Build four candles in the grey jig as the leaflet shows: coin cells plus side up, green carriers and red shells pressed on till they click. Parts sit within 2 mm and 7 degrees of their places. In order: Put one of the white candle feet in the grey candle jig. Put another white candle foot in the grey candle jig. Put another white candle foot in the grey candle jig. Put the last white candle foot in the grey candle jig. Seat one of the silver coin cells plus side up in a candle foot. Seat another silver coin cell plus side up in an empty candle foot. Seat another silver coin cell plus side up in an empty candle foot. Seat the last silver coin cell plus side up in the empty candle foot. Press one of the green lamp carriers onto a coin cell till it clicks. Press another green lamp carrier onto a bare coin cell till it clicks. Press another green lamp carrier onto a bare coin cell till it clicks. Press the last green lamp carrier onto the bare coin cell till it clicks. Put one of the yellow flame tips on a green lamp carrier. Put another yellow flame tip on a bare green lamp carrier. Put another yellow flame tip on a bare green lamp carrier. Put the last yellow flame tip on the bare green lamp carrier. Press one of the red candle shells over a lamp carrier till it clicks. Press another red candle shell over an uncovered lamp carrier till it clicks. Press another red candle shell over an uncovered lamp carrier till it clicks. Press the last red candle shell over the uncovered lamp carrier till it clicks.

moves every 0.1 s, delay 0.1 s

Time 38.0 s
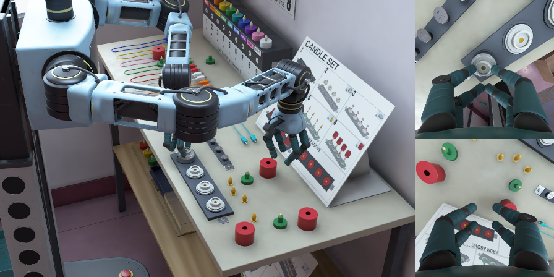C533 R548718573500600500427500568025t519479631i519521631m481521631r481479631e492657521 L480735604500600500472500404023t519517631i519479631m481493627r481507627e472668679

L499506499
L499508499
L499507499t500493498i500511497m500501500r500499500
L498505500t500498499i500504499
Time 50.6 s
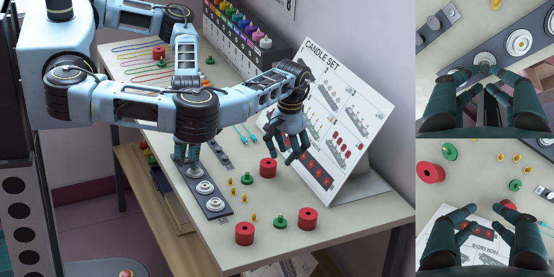C533 R548718573500600500427500568025t519479631i519521631m481521631r481479631e492657521 L486734586500600500482500402016t519516630i519484630m481489629r481510629e476669661

L498506501
L498505501t500497499i500505499
L499503501t500499500i500502500
Lt500501500i500499500m500499500r500501500
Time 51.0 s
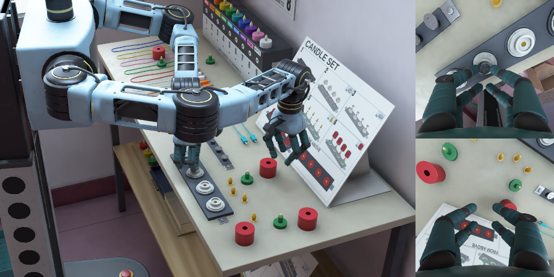C533 R548718573500600500427500568025t519479631i519521631m481521631r481479631e492657521 L486736586500600500482500402016t519516630i519484631m481489629r481510629e476670661

Lt500503500i500497500m500496500r500504500
Lt500504500i500496500
hold
Li500500499m500498500r500502500
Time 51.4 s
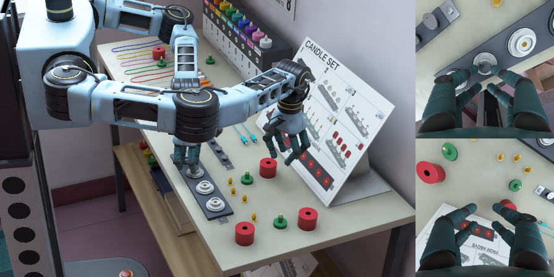C533 R548718573500600500427500568025t519479631i519521631m481521631r481479631e492657521 L486736587500600500482500402023t519519631i519480631m481486629r481513629e476670662

hold
Li500501500m500496501r500505501
Li500499500m500495501r500506501
Li500499501m500495502r500506502
Lt500501500
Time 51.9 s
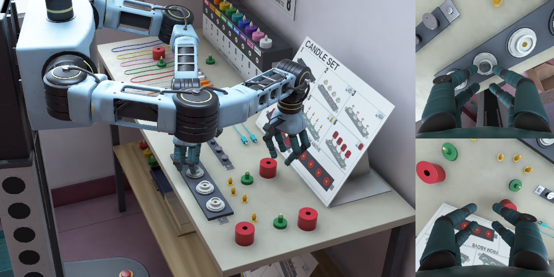C533 R548718573500600500427500568025t519479631i519521631m481521631r481479631e492657521 L486736587500600500482500402024t519520631i519480630m481482630r481518630e476670662

Li500499501
Li500499500
hold
L499498502500499500500i500501500m500501500r500499500
L499491506500492500500t500497499i500506498m500506498r500494498
L499482514500485500500t500498500i500502500m500502500r500498500
